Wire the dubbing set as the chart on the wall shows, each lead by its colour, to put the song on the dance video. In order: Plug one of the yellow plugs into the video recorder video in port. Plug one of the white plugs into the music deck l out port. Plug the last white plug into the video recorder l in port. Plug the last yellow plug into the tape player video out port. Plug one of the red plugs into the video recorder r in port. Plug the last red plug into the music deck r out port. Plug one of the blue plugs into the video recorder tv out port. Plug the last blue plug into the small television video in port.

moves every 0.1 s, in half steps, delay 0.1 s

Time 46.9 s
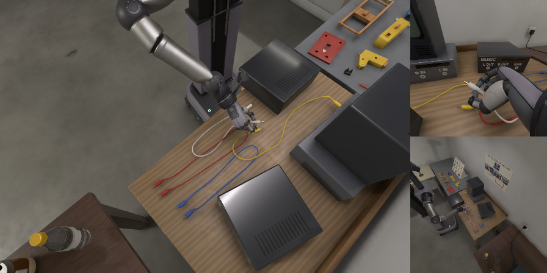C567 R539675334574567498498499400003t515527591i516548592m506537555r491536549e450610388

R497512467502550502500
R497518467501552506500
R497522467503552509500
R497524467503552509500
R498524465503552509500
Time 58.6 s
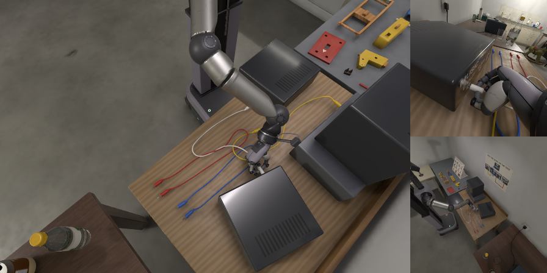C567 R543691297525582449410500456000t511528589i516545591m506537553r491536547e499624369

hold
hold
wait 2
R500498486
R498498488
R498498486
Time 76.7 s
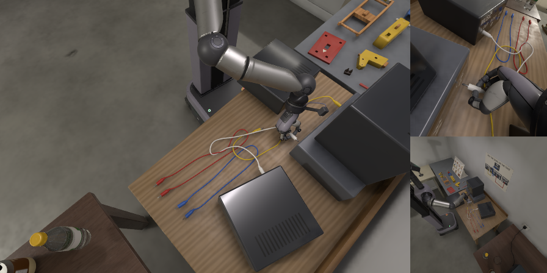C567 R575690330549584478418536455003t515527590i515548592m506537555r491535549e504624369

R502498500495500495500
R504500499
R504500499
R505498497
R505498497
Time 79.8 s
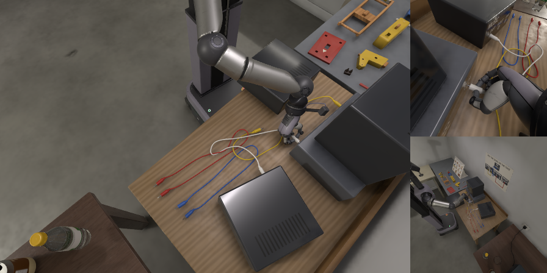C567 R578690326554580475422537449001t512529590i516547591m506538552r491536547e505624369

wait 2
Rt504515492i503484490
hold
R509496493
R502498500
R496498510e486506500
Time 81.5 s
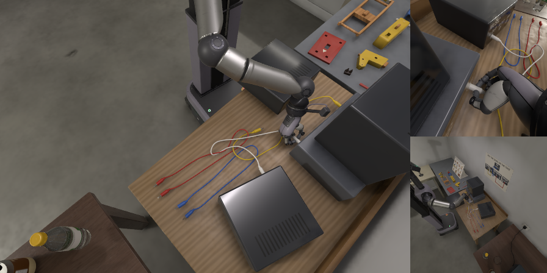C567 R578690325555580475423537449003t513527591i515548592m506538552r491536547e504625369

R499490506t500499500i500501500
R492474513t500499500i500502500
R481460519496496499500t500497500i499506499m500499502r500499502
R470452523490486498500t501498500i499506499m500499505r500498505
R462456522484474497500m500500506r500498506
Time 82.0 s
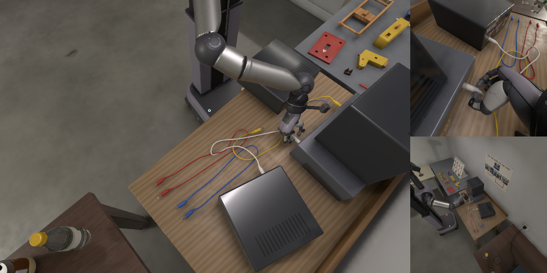C567 R576685328556579475424536446009t513524590i515554592m506537554r491535549e500622368

R457466515480464497500i500501500m500500505r500499505
R458472511477460494500t501500500m500500505r500500504
R458478507475456494500i500499500
R458480507475456492500m500500503r500500502
R460482508475456490500
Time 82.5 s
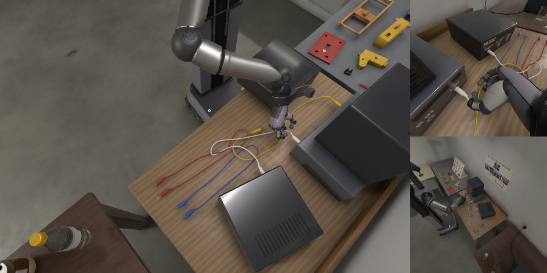C567 R568679330565573479443528423009t514524590i514555592m506537561r491534555e483618369

R460482508478456488500
R459486505478454486500
R459490505479454491500
R459496505484454501500
R458502507488456512500
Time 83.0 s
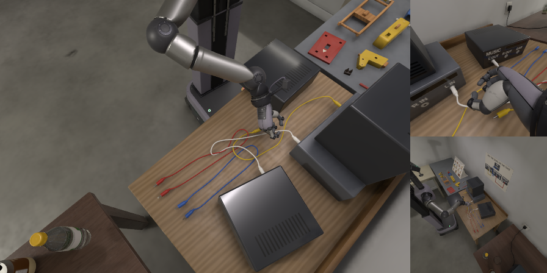C567 R560677331574567490471518406009t514524590i514555592m506537562r491534556e467616375

R458506507489456520500
R458512507490456523500
R458514507490456525500
R460514508490456525500
R460516510488456524500
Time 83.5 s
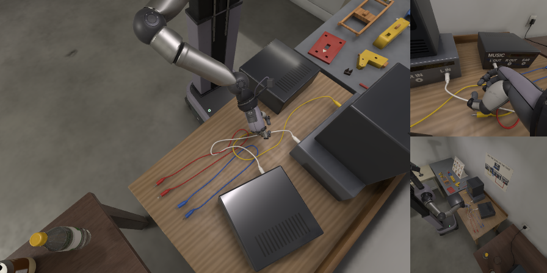C567 R550680333562578508502508400009t514524590i514555592m506537562r491534556e461611379

R460516510486456524500
R458516511484456522500e477492516
R460514510485458520500
R464514508485464518500
R472510508488470514500
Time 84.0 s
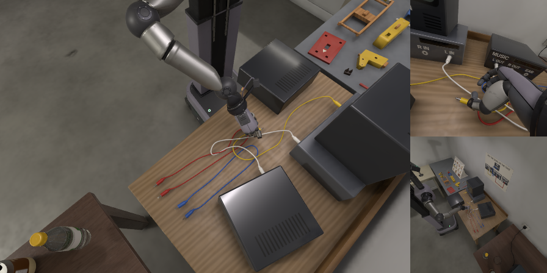C567 R542683335548586515528501404009t514524590i514555592m506537562r491534556e456609381

R479508507490478513500
R487506506492484509500
R493502503
R498500502
hold
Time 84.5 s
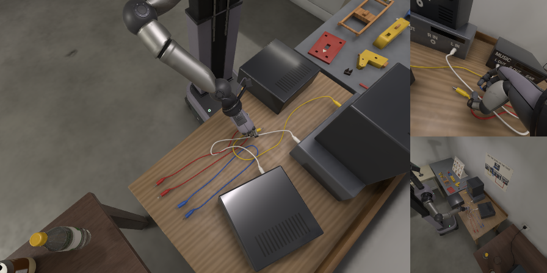C567 R539684335541590515538498408009t514524590i514555592m506537562r491534556e455608382

hold
hold
R513516506
R524534512500498500500
R530548515500496500500
R528550515
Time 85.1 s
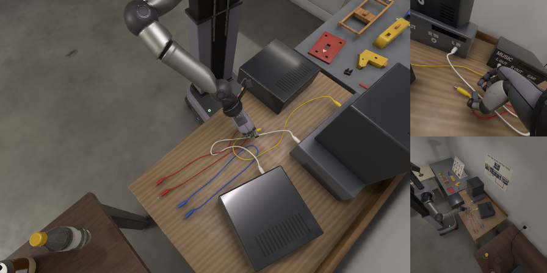C567 R541688336541590515538498408009t514524590i514555592m506537562r491534556e458610380

R520544511
R513536508
R507528505
R506520503
hold
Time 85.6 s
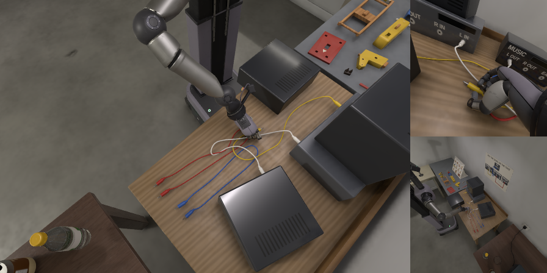C567 R544696338541590516540498408009t514524590i514555592m506537562r491534556e462614378

hold
hold
hold
Rt500504500i501495500
hold
Rt500504500
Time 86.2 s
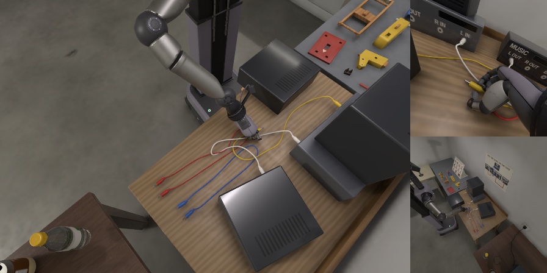C567 R544697338541590516540498408007t515525590i515553592m506537562r491534555e462615378

R500502502i500495500
Ri500495500
Rt500498500i500499500
Rt500501499i501496498r500500499
R500502502t500505498i501493497m500500497r500500497
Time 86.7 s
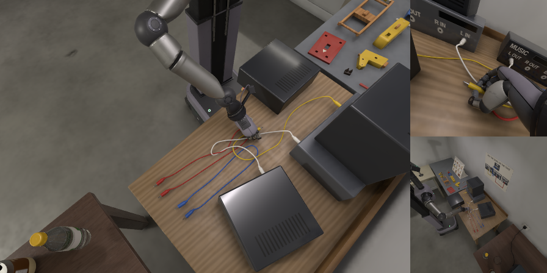C567 R544697338541590516540498408004t515527590i515550592m506537562r491534555e462615378

Rt501507497i502492496
hold
Rt501507497i501493497m500500497r500500498
Rr500500498
Rm500500497r500500498
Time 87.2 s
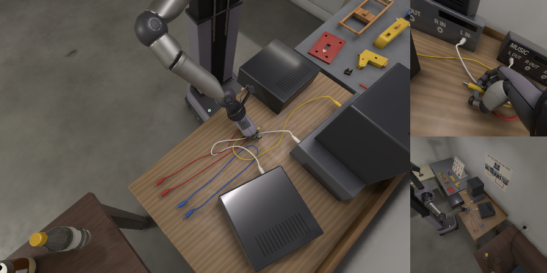C567 R544697338541590516540498408002t515528590i516547591m506537558r491534552e462615378

Rm500500497r500500498
hold
Rm500500498r500501498
hold
Rm500501498r500501498
R500496500
R500472500
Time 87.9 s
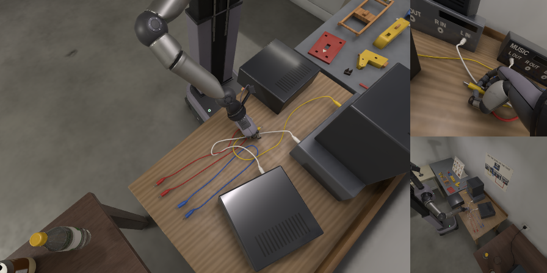C567 R544697338541590516540498408002t515528590i515547591m506538554r491535548e462615378

R498444498500504498500r500501499
R497428495502516488500
R495428493505528481500
R493438491506538475500
R492446489507540473500
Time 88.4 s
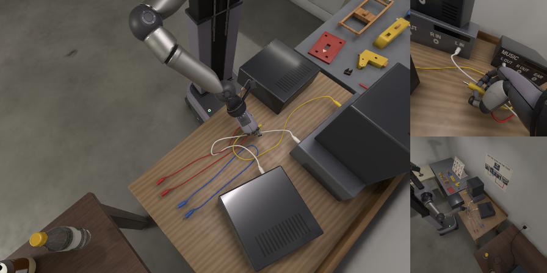C567 R544685337550586512528497404002t515528590i515547592m506538553r491536547e456611381

R492454487507542473500
R492458489507542473500
R491462492505544472500
R492468499502546476500
R493474507500548478500
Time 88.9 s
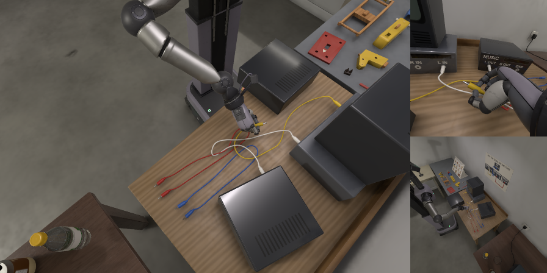C567 R542677334565576500501499400002t515528590i515547592m506538553r491536547e452611385

R494480513497548481500
R495486519497548483500
R494488521497548483500
R497490520496544485500
R497490518498538488500
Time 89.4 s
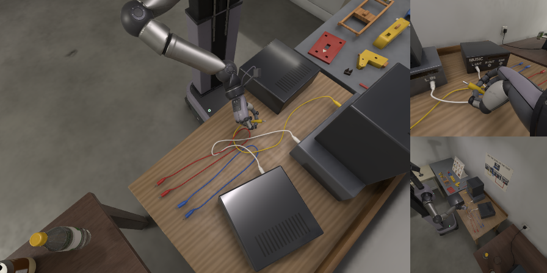C567 R541674336570567476468499405002t515528590i515547592m506538553r491536547e453613385

hold
R499496506499514496500
hold
hold
hold
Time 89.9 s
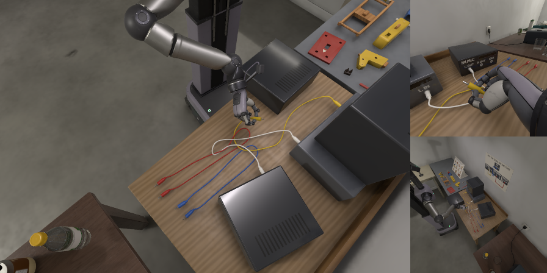C567 R540673337569563465455500411002t515528590i515547592m506538553r491536547e454614384

hold
B497501499
B488504498
R501498504 B476508497
B464512495
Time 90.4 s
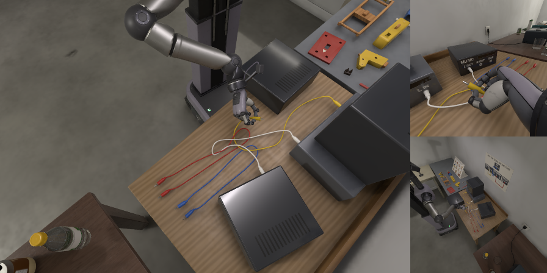C567 R539673339569564465455500411002t515528590i515547592m506538553r491536547e453614389

B454515493
B446517492
B442519492
B441520492
B442520491
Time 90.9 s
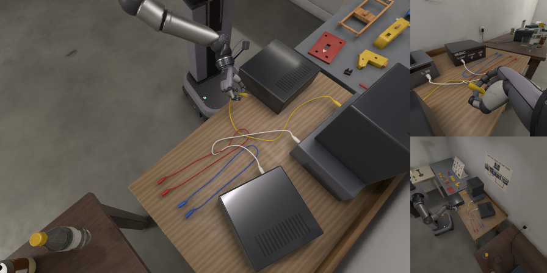C567 R528673368568563463452500412002t515528590i515547592m506538553r491536547e443614420

B445518492
B452515493
B462512494
B473509496
B485505498
